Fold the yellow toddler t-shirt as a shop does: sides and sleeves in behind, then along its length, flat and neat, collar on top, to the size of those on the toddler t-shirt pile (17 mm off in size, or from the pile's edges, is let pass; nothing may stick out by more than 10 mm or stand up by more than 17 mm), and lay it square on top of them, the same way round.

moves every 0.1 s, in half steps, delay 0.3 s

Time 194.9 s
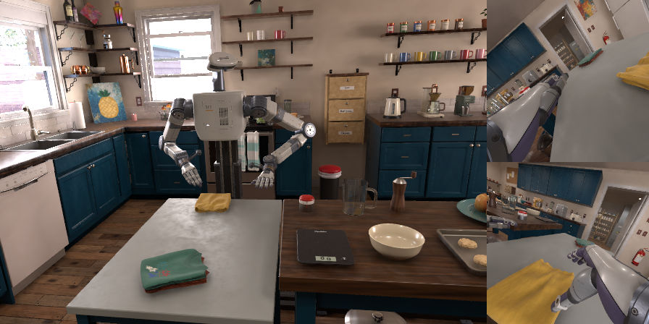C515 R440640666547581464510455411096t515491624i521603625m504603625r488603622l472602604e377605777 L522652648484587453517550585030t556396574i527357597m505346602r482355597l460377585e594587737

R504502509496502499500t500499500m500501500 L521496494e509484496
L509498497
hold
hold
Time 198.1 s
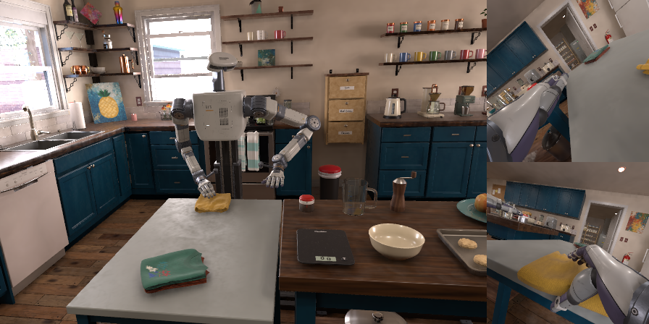C515 R458663672548568445497438421096t515492624i521602625m504604625r488602622l472598606e401610782 L533650644484587452517550585029t556396574i527357597m505346602r482355597l460377585e599579734

R500484502t499502500
R500486502r500499500
R500484500
R500484498
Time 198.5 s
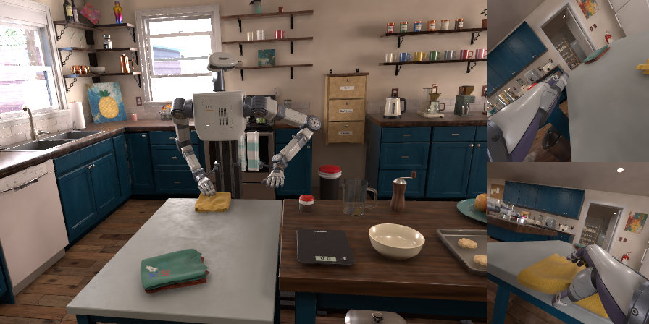C515 R457660672547568444496438421085t516499626i521598627m504600626r488596622l472597606e401609784 L533650644484586452517550585029t556396574i527357597m505346602r482355597l460377585e599579734

R500486498t500502500i500503499m500499500
R499486496t500497499i500508498m500495500r500496500l500499501
R499486496t500504498i500500497m500488500l500492503
R499488496t500505499m500488500r500490500l500491503
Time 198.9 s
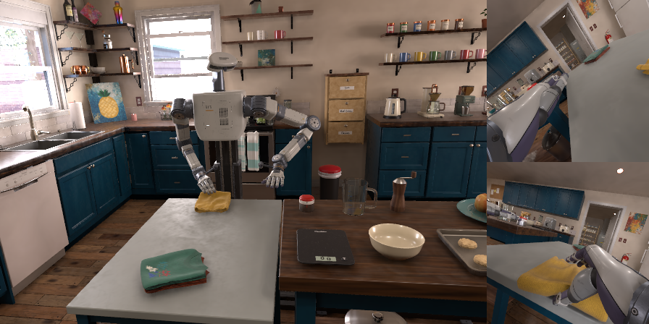C515 R458657672547568444496438421080t515501626i521592628m504599625r488596622l472597606e402608785 L533650644484587452517550585029t556396574i527357597m505346602r482355597l460377585e599579734

R501492496t500507499i500495498m500494500r500495500
R501494496t500503499i500492499m500495500r500495500l500498500
Rt500503500i500495500r500497500l499501499
Rt500502500i500495500l499502499
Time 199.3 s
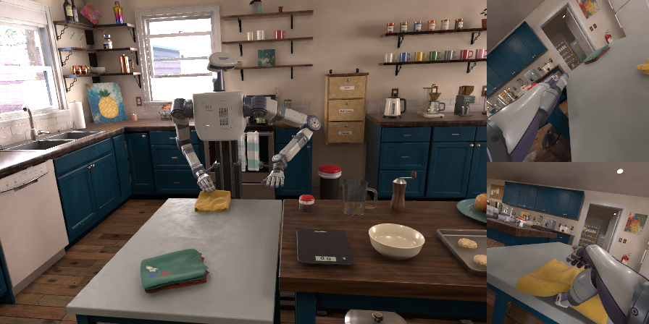C515 R457654671547568444496438421071t515505625i521592626m504589625r488590622l473588609e402607785 L533650644484587452517550585029t556396574i527357597m505346602r482355597l460377585e599579734

Rt500508500i500497500m500498500r500494500l499499498
Rt500501500i500499500m500499500r500499500l499503498
Rr500501500l499504499
Rm500501500l500504499
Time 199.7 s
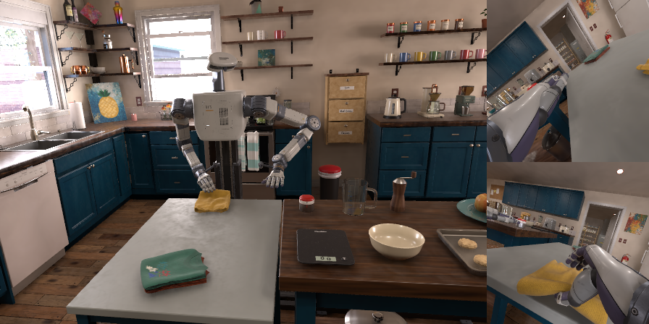C515 R457653671547568444496438421062t515508624i521585625m504584625r488585622l473583611e402607785 L533650644484587452517550585029t556396574i527357597m505346602r482355597l460377585e599579734

hold
hold
hold
hold
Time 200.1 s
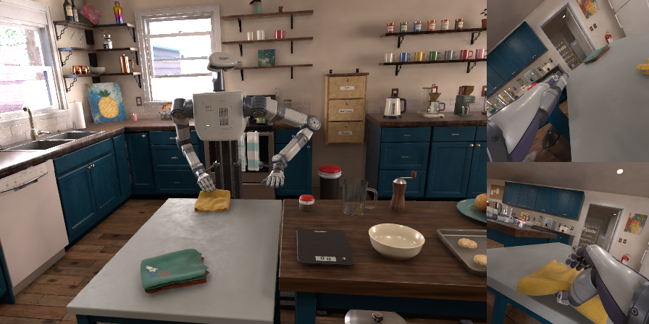C515 R457653671547568444496438421059t515510624i521584625m504584625r488584622l472586610e402607785 L533650644484587452517550585029t556396574i527357597m505346602r482355597l460377585e599579734

Rt500501500r500496500l500497500
R500500502t500505500i500497500m500499500r500494500l500494500
R499500504i500495500m500495500r500496500l500496500
Ri500498500m500498500r500497500l500497500
R499500504t501509499i500495500m500497499r500497500l500498500
R499500504t500504500i501495500m500495500r500495500l500496500
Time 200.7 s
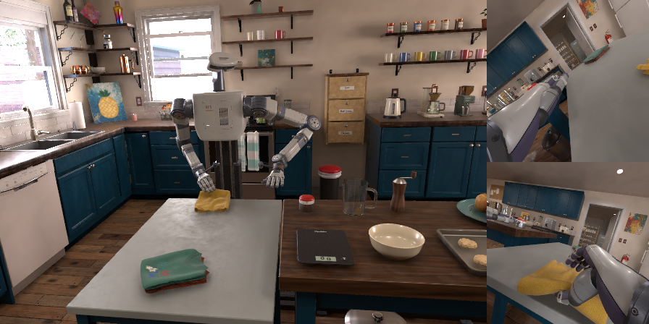C515 R457653671547568444496438421057t515512624i520583625m504584625r488580622l473582609e402607785 L533650644484587452517550585029t556396574i527357597m505346602r482355597l460377585e599579734

Rt500504500
R502500502t500503500i500495500m500496500r500495500l500495500
R501500504i500495500m500495500
Rt500501500i500499500m500499500r500496500l500496500
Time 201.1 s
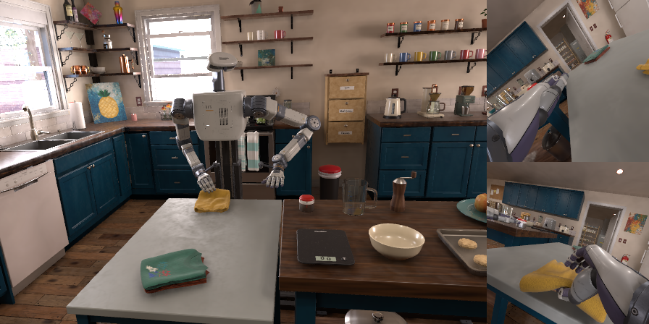C515 R457653672547568444496438421044t515518624i521577625m504578625r488576622l473578609e402607786 L533650644484587452517550585029t556396574i527357597m505346602r482355597l460377585e599579734

R499502504t500507499i500497500m500498500r500497500l500497500
Rt500504500i500495500m500495500r500496500l500495500
R500502502i500495500m500495500
R500500502t500502501i500495500m500495500r500495500l500495500
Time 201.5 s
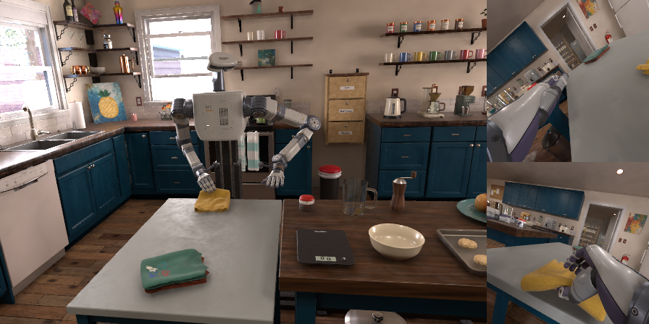C515 R457653672547568444496438421038t515520624i521573625m504574625r488571622l473573609e402606786 L533650644484587452517550585029t556396574i527357597m505346602r482355597l460377585e599579734

R501502504t500503500i500495500m500495500
R501502504t500504500i500495500m500495500r500495500l500495500
R501504506t500505500i500496500m500495500l500497500
R499504504i500495500m500495500r500495500l500495500
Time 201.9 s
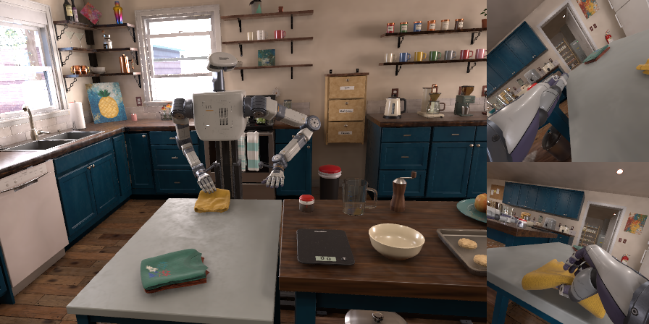C515 R457654673547568444496438421028t515525624i521567625m504569625r488566622l473568609e401606786 L533650644484587452517550585029t556396574i527357597m505346602r482355597l460377585e599579734

R499504506t500505500m500495500l500497500
R499504504t500505500i500495500m500495500r500495500l500495500
R501504506t500505500m500495500l500497500
R501504504t500505500
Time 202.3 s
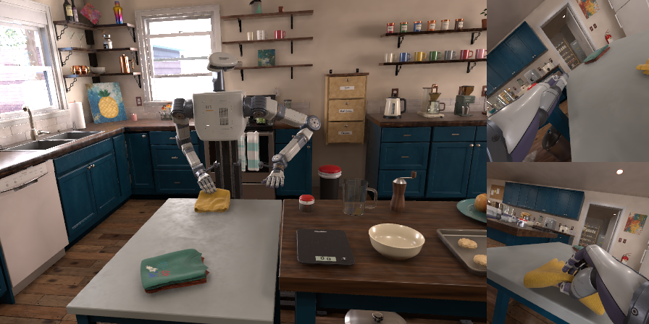C515 R457655674547568444496438421017t515530625i521561625m504562625r488561622l472563609e401606787 L533650644484587452517550585029t556396574i527357597m505346602r482355597l460377585e599579734

Rt500507498i500496499m500498499r500495500l500495500
Rt501513496i499492498m500497499r500494500l500494500
Rt501516494i499491497m500495498l500494500
Ri499492497
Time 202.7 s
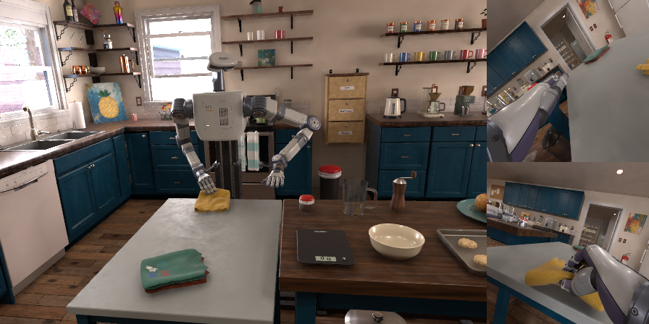C515 R458655675547568444496438421007t515535625i521557625m504557625r488557622l472559609e401605787 L533650644484587452517550585029t556396574i527357597m505346602r482355597l460377585e599579734

Rt502514495i500492497r500498499
R500500502
hold
Rr500499500l500499500
Rt501514495m500496499
Ri499491497
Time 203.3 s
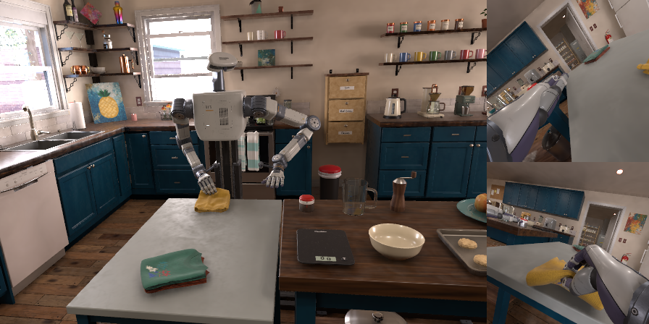C515 R458655675547568444496438421000t515539623i521554625m504555625r488551622l472553609e401605787 L533650644484587452517550585029t556396574i527357597m505346602r482355597l460377585e599579734

Rr500499500
Rt501515495m500495498
Rr500498500
Rl500499500
R500498498t501516494i499490496
R499492494m501495498
R500484490
R498478487
R499474486502500500500
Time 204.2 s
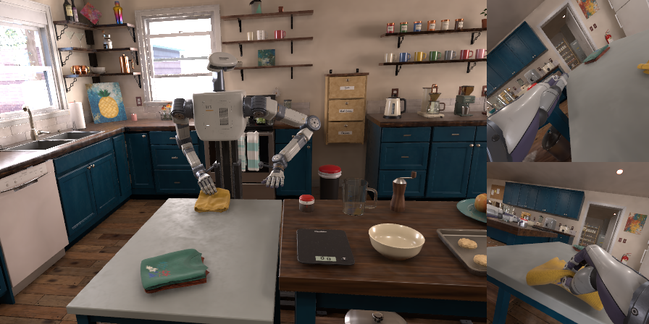C515 R458655675547568444496438421000t515540624i521554625m504555625r488549622l472551609e401605787 L533650644484587452517550585029t556396574i527357597m505346602r482355597l460377585e599579734

R499470484
R499466482
R498464479502500498500
R498464479
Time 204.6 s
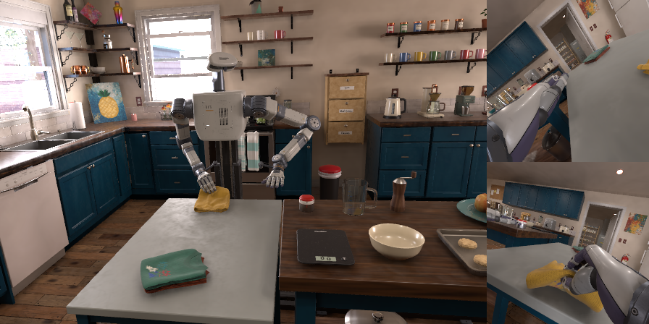C515 R457652673547569445496439421000t515540624i520554625m504555625r488549622l472551609e401605787 L533650644484587452517550585029t556396574i527357597m505346602r482355597l460377585e599579734

R498464477
R498464477502500500500
R498464477
R498466477504500501500
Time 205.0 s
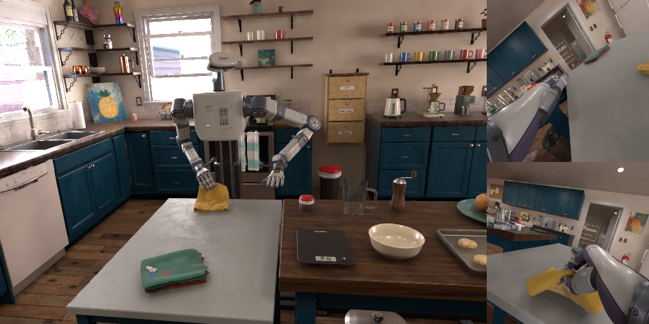C515 R457646669548569446496440420000t515540624i520554625m504555625r488549622l472551609e402606787 L533650644484587452517550585029t556396574i527357597m505346602r482355597l460377585e599579734

R498468475
R499468473504500499500
R499468473506500499500
R497466471508500499500
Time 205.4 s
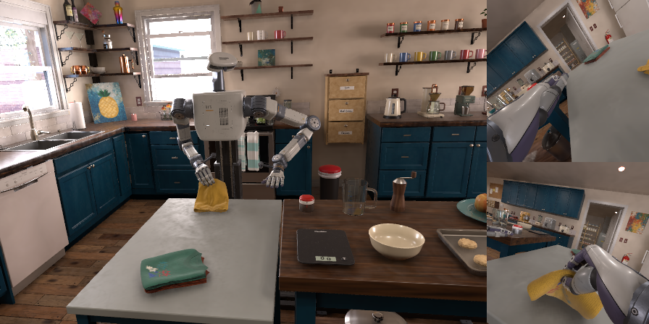C515 R457638665547570447496441419000t515540624i520554625m504555625r488549622l472551609e404608785 L533650644484587452517550585029t556396574i527357597m505346602r482355597l460377585e599579734

R497466469508500499500
R496466469510500500500
R498466467510500500500
R496466465510500500500e509534449
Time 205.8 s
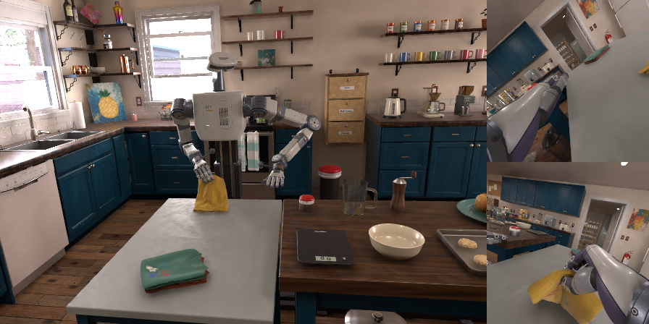C515 R456632659548572450496445417000t515540624i520554625m504554625r488549622l472551609e407612781 L533650644484587452517550585029t556396574i527357597m505346602r482355597l460377585e599579734

R498468465510500500500e495536440
R496470465512500500500e484538430
R496470467512500500500e483538426
R494470464512500500500e478536419
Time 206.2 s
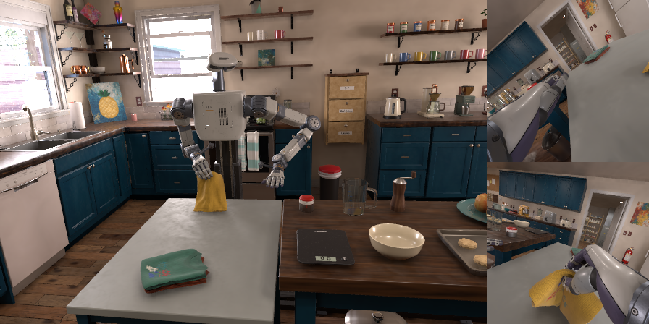C515 R456625653548575455496450413000t515540624i520554625m504554625r488549622l472551609e410618773 L533650644484587452517550585029t556396574i527357597m505346602r482355597l460377585e599579734

R494474464512500500500e475532414
R495472460512500500500e470528405
R495474460513500498500e468524399
R495474458514500499500e468518395
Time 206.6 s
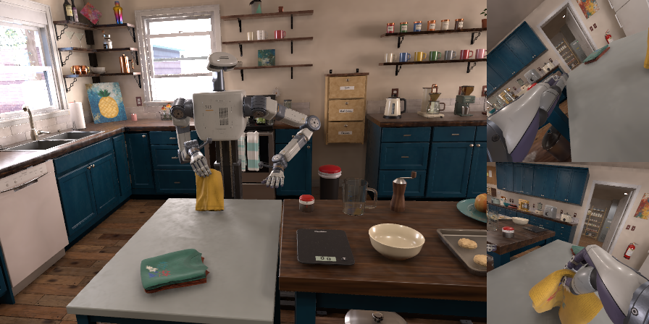C515 R455619646548579461496458409000t515540624i520554625m504554625r488549622l472551609e407625759 L533650644484587452517550585029t556396574i527357597m505346602r482355597l460377585e599579734

R493476460514500501500e468512395
R493474458514500501500e465502392
R493476460514500501500e473498402
R495478460513500498500e480492411
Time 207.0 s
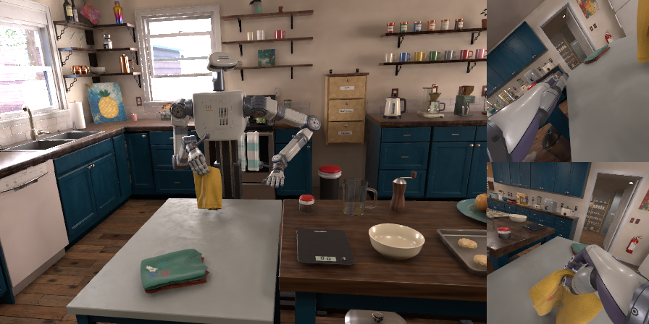C515 R454614639549581468495466406000t515540624i520554625m504554625r488549622l472551609e401630740 L533650644484587452517550585029t556396574i527357597m505346602r482355597l460377585e599579734

R495482462513500498500e476488418
R495486462512500500500e477486427
R493488462510500500500e489486437
R492490464510502500500e501490447
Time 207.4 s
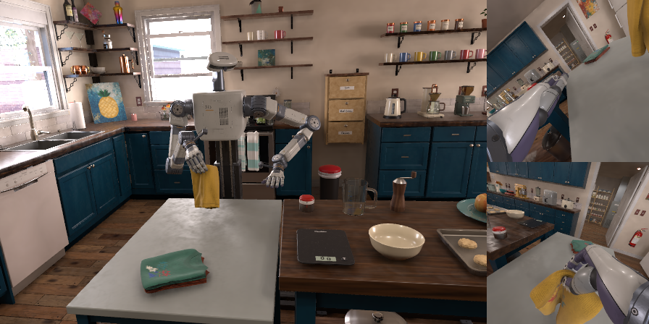C515 R452610631549584476495475403000t515540624i520554625m504554625r488549622l472551609e395630720 L533650644484587452517550585029t556396574i527357597m505346602r482355597l460377585e599579734

R492490464510502500500
R492492464510502500500e499486451
R493492462508504499500e481480450
R492494466508504499500e476478455
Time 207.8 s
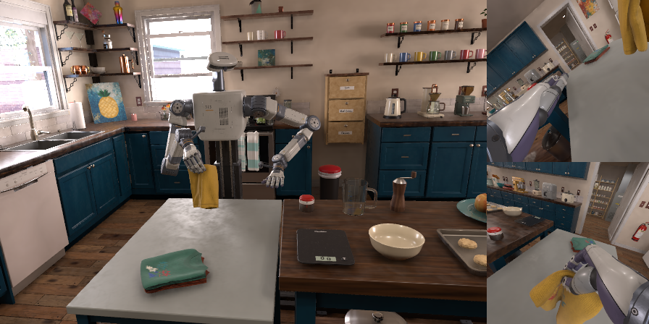C515 R451608624549585482495482402000t515540624i520554625m504554625r488549622l472551609e393627707 L533650644484587452517550585029t556396574i527357597m505346602r482355597l460377585e599579734

R493492470508504499500
R492494474506502499500
R495496481504502499500
R496498487504502501500
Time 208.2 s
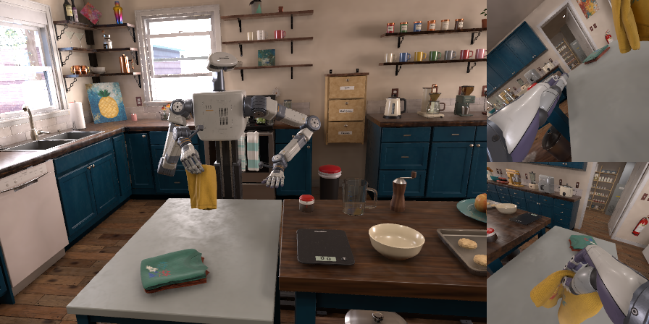C515 R450606617549586487493489401000t515540624i520554625m504554625r488549622l472551609e390624697 L533650644484587452517550585029t556396574i527357597m505346602r482355597l460377585e599579734

hold
hold
R500498500
hold
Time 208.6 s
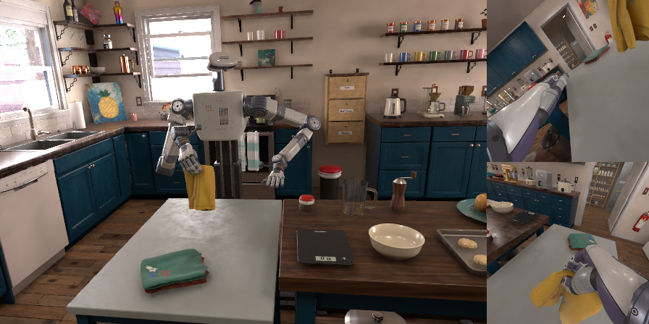C515 R448605613549586489491493401000t515540624i520554625m504554625r488549622l472551609e390622693 L533650644484587452517550585029t556396574i527357597m505346602r482355597l460377585e599579734

hold
hold
hold
R500500500
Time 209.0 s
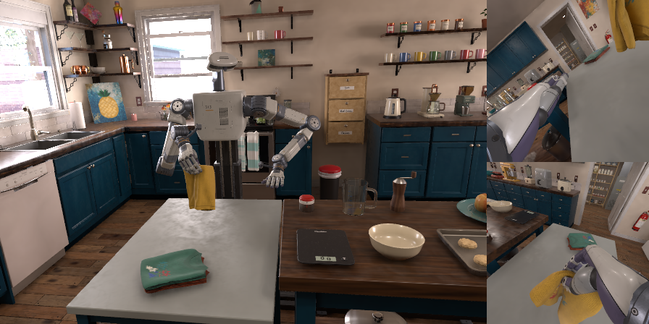C515 R448605613549587490491493401000t515540624i520554625m504554625r488549622l472551609e391622692 L533650644484587452517550585029t556396574i527357597m505346602r482355597l460377585e599579734

hold
hold
hold
hold
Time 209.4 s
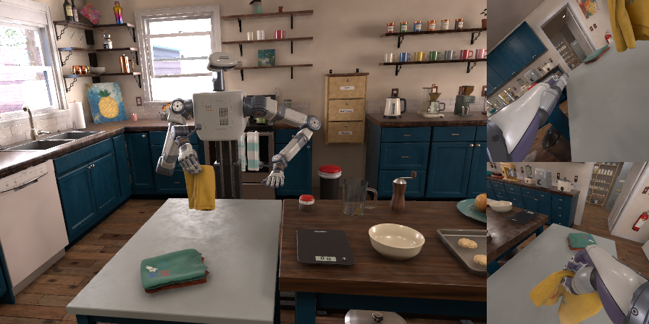C515 R448605613549587490491493401000t515540624i520554625m504554625r488549622l472551609e391622692 L533650644484587452517550585029t556396574i527357597m505346602r482355597l460377585e599579734

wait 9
R500500498
R499500492
R499498484500502500500
R498498475500506498500
R499498469502506498500e494486477
R501498464502506500500e481478468
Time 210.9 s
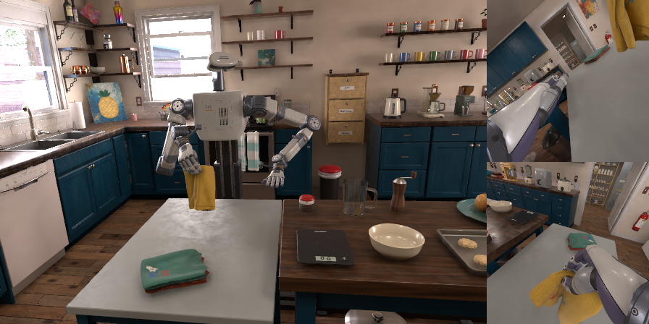C515 R448605612549587490491493401000t515540624i520554625m504554625r488549622l472551609e391621692 L533650644484587452517550585029t556396574i527357597m505346602r482355597l460377585e599579734

R498496457502508500500e486476465
R498498455502510500500e504484468
R498496453502510500500e512486470
R503496452502508500500e502480466
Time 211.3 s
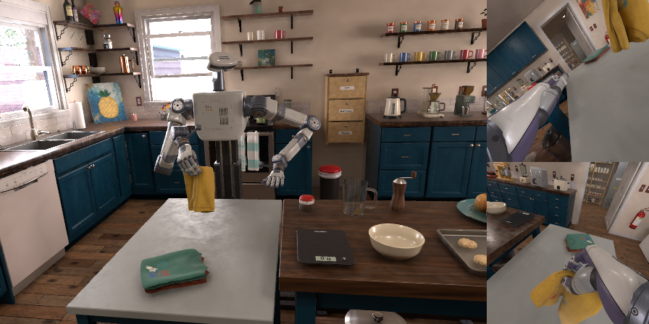C515 R448605605549587488487494401000t515540624i520554625m504554625r488549622l472551609e390619687 L533650644484587452517550585029t556396574i527357597m505346602r482355597l460377585e599579734

R501496449500508498500e490472464
R499498449500510498500e494474466
R499498451500512500500e505478470
R502498456500510500500e503476470
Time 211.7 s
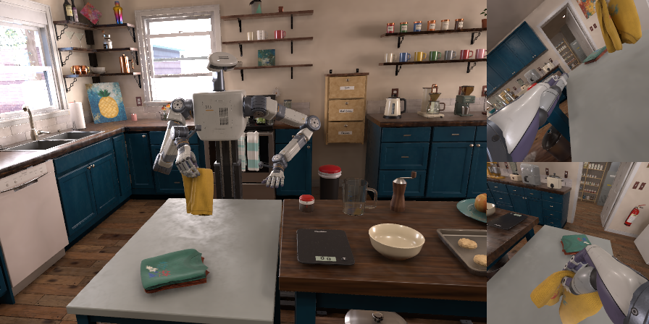C515 R448604596548587487481496402000t515540624i520554625m504554625r488549622l472551609e390615681 L533650644484586452517550585029t556396574i527357597m505346602r482355597l460377585e599579734

R504498458500510500500e496472469
R502498458500510500500e497474469
R502498458500510500500e499474469
R504500458500510500500e499472469
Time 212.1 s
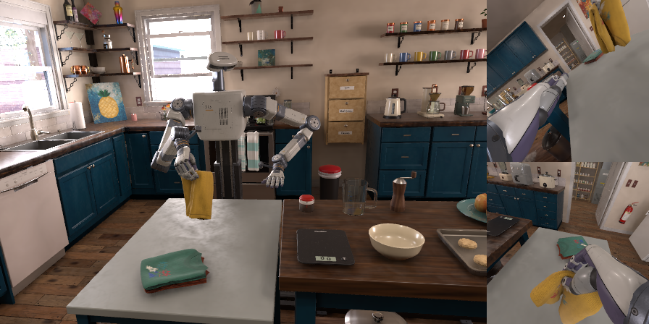C515 R448604586548586484474496404000t515540624i520554625m504554625r488549622l472551609e390610675 L533650644484587452517550585029t556396574i527357597m505346602r482355597l460377585e599579734

R506498456500512500500e503472472
R508498457500512500500e507470471
R508498457500512500500e505468470
R508500457500512500500e511472472
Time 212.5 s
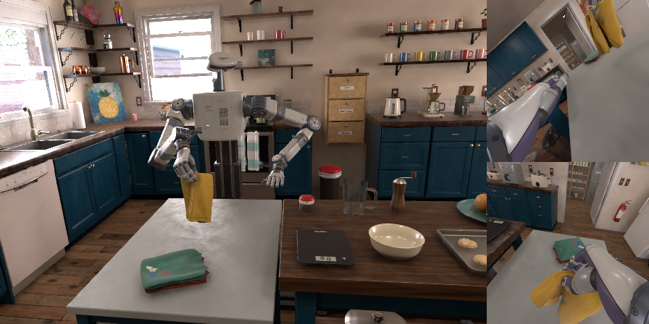C515 R448604578546587481467497406000t515540624i520554625m504554625r488549622l472551609e389605669 L533650644484587452517550585029t556396574i527357597m505346602r482355597l460377585e599579734

R508500457500514500500e521478475
R509500461500512500500
R509498463500512500500
R506498467500510500500
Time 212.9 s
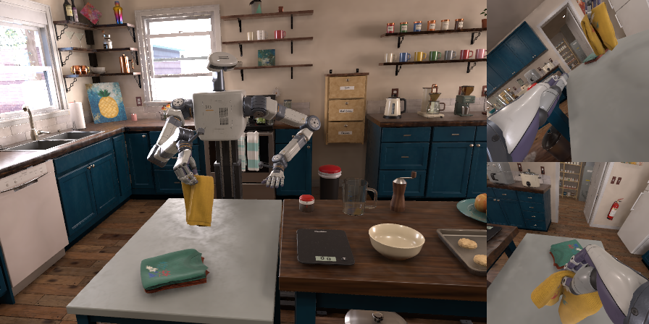C515 R450603570545587478461497408000t515540624i520554625m504555625r488549622l472551609e391599663 L533650644484587452517550585029t556396574i527357597m505346602r482355597l460377585e599579734

R505498470498510500500
R504500476498508500500
R503500482
R502498490500502500500
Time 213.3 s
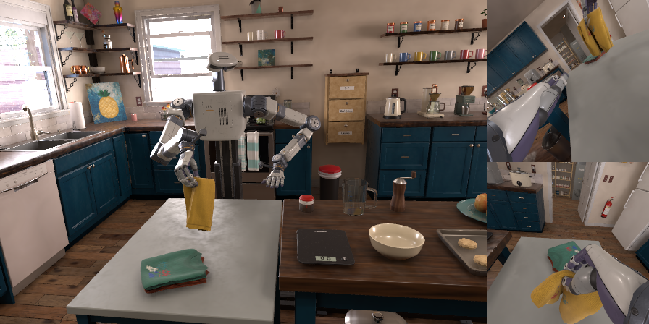C515 R451603561543587474453497412000t515540624i520554625m504555625r488549622l472551609e396596659 L533650644484587452517550585029t556396574i527357597m505346602r482355597l460377585e599579734

R501498496
hold
hold
hold
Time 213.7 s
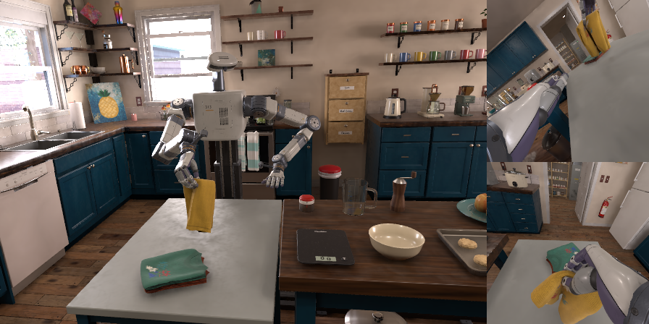C515 R452603558542586472450497413000t515540624i520554625m504555625r488549622l472551609e399594657 L533650644484587452517550585029t556396574i527357597m505346602r482355597l460377585e599579734

hold
hold
hold
hold
